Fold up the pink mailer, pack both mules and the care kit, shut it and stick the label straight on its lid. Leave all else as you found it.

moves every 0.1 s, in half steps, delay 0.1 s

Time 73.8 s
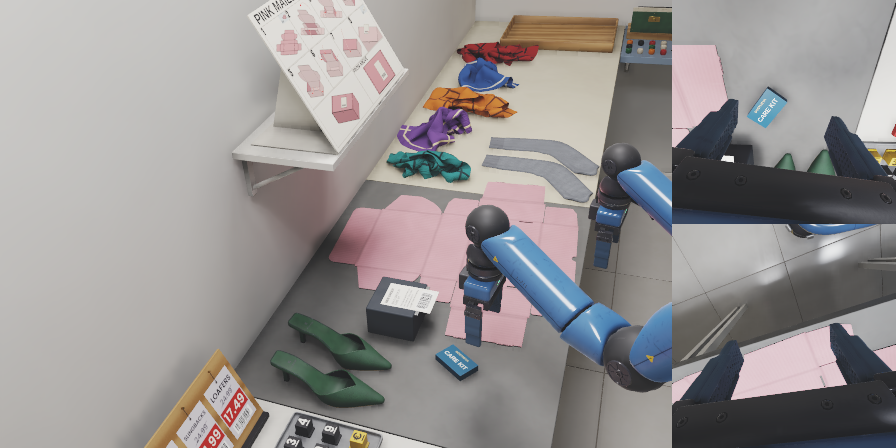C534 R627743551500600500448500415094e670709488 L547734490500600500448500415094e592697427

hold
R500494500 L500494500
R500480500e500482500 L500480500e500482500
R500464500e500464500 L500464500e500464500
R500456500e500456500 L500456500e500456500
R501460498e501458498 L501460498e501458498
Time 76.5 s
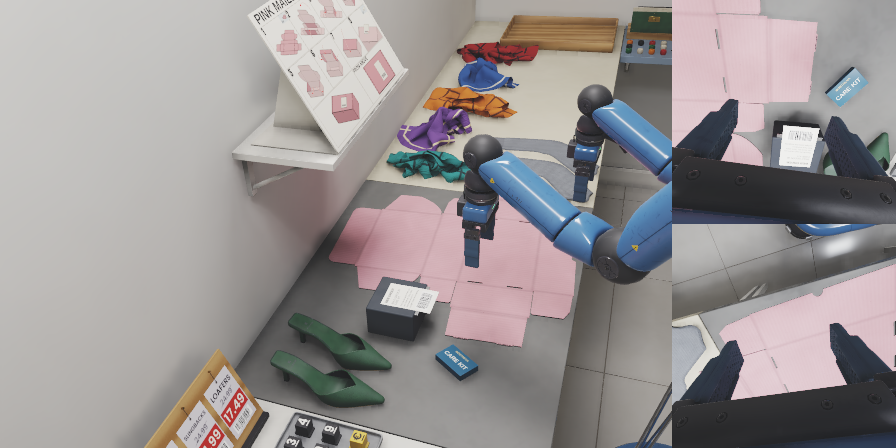C534 R629733605500600500454500411094e676699546 L554724539500600500454500411094e603687479

B523436512
B522437512
B520440511
B520443511
B518447510
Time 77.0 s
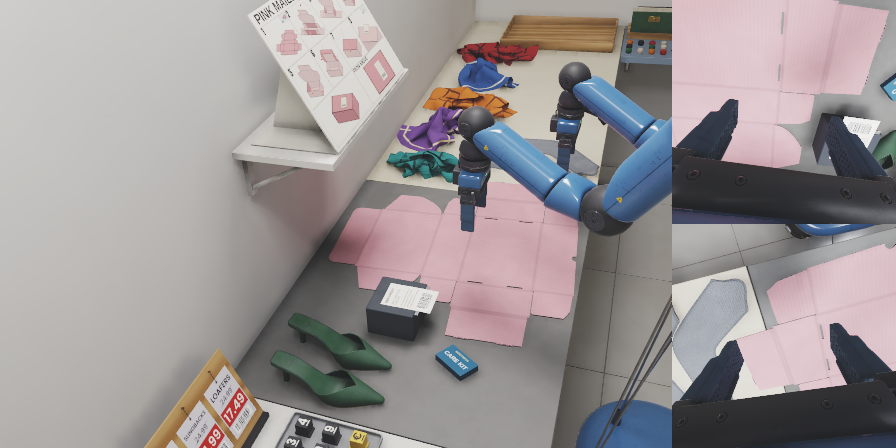C534 R628733641500600500458500409094e678699583 L556724571500600500458500409094e608687513

B516452509
B514458508
B513465507
B510472505
B507479504
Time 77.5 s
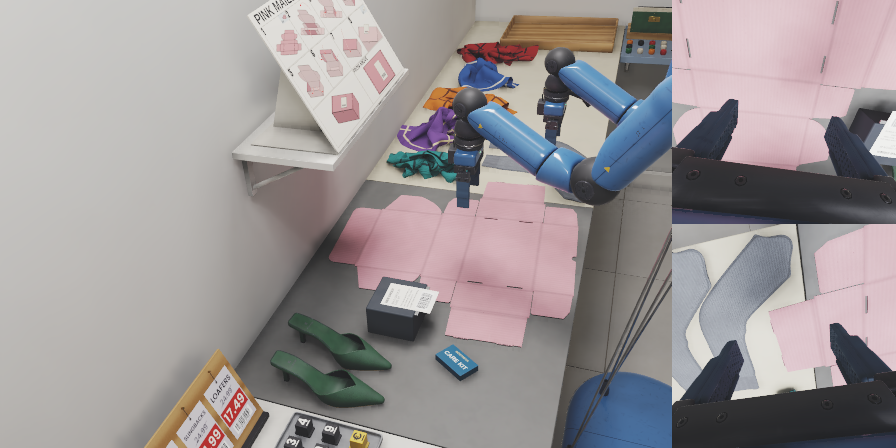C534 R626733668500600500462500408094e678699613 L557724595500600500462500408094e610687540

B504486502
B502493501
hold
hold
hold
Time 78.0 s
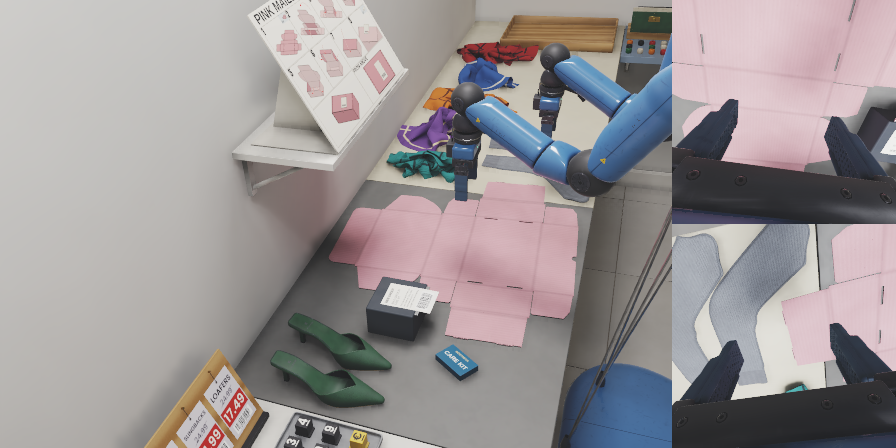C534 R626733672500600500462500407094e678699617 L557724600500600500462500407094e611687544

hold
hold
hold
hold
hold
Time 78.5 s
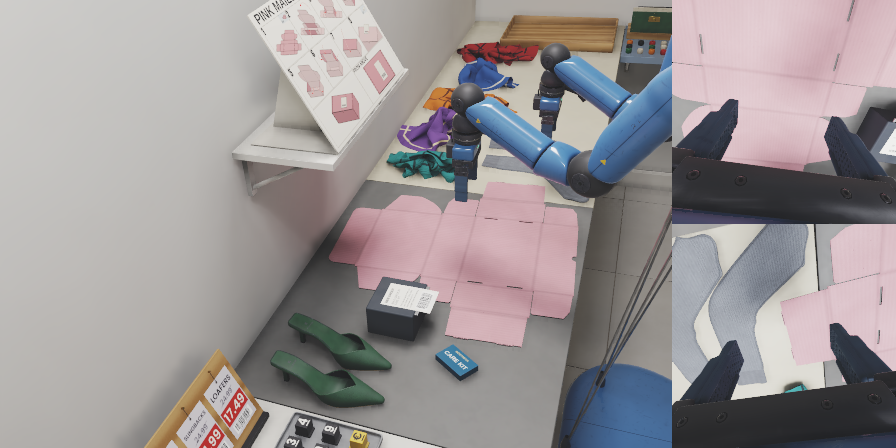C534 R626733672500600500462500407094e678699617 L557724599500600500462500407094e611687544

hold
R467518491500498500460 L489532469503498499460
R433538485497498501460 L478566443503496499460
R418546484496498500460 L472578430503496497460
R418546484497498501500 L472574432505496498460
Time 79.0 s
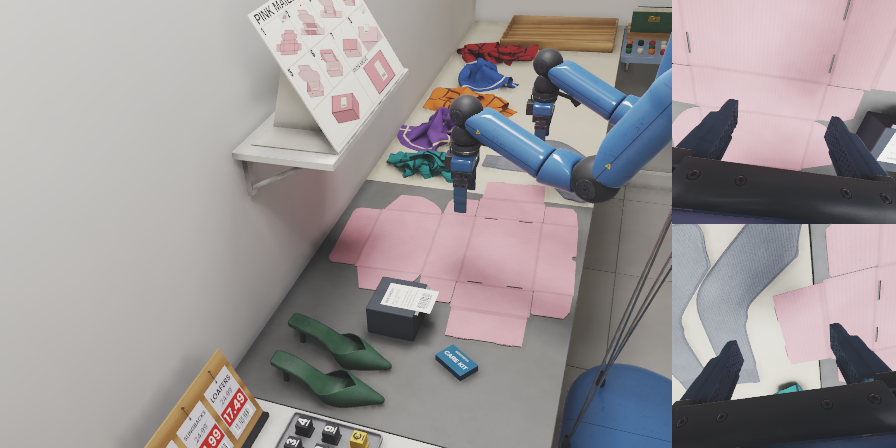C534 R619737670500600499463499407094e676698618 L555731593501600501464501407089e612689540

R419546482497498503500 L472576432504496500500
R421544481497498503464 L474574431504496500500
R421544481497498503500 L476572432504496500500
R421544481497496503500 L472572430504496500500
R421546481 L465572432504496500500
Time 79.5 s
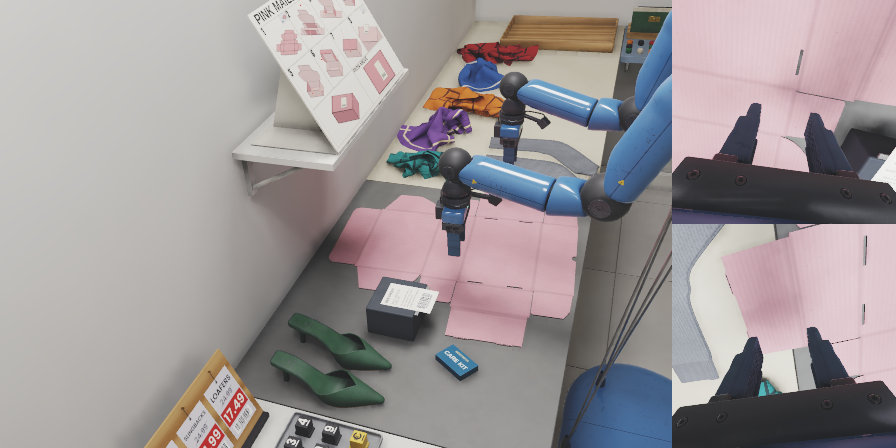C534 R597750666499600496465496406048e664696624 L547752574502600506467506406049e614692529

R421548481498498504500 L459566436
R423550482497498503500 L463550448502500501500
R429550484497498503500 L472532463500502500500
R447544487497498503500 L483514482
R467534491
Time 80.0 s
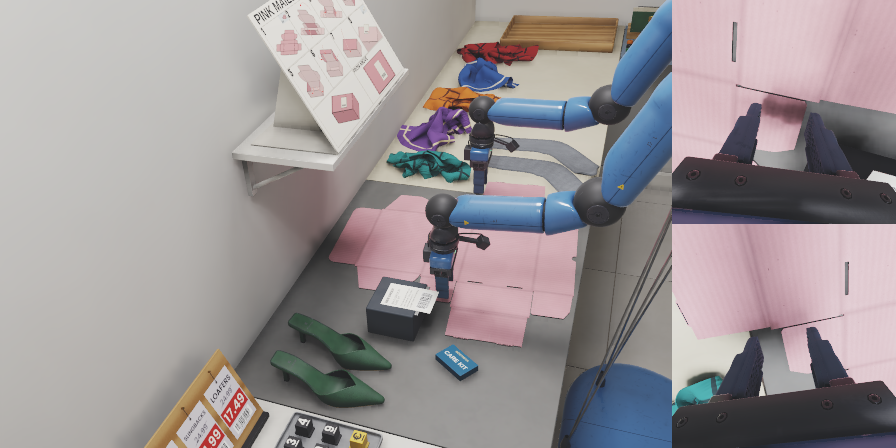C534 R576764660498600493467493406048e647689629 L537768559503600508468509406049e608691525

R484518496
hold
L501498498
hold
hold
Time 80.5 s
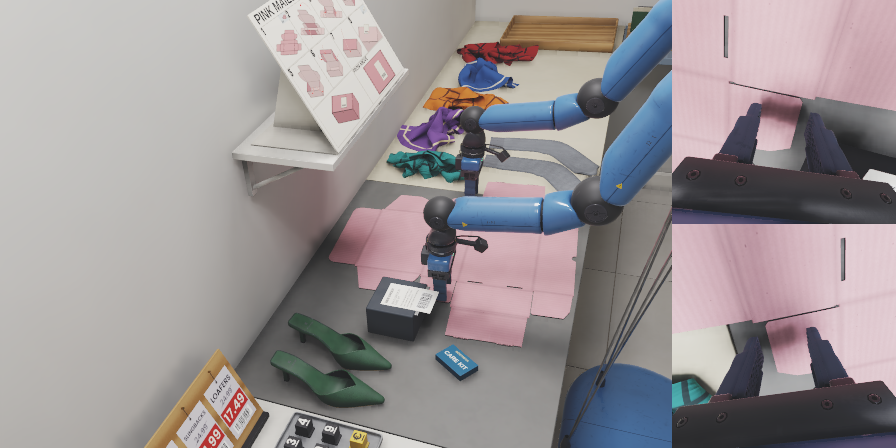C534 R571768659497600492468492406048e642686631 L537768558503600508468508406049e608691525

hold
R500520500 L501520503
R499536497 L501538507
R496526490 L503528514
R493508484 L506508518
